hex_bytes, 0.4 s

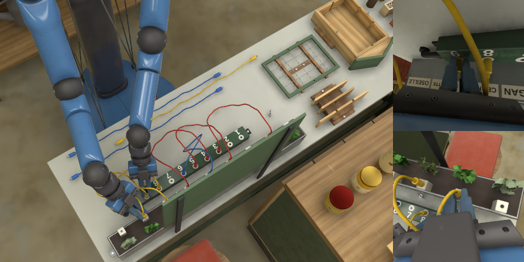R -98 1474 301, 57 74 -36, -52 -1 -86, 12. L -90 1569 395, 11 75 -66, 99 0 16, 12. Base. Camera 1620, 5 93 37, 100 -6 0

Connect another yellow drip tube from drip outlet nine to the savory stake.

86C803775800800800FFF78C7FD77E800800800FFA800800800
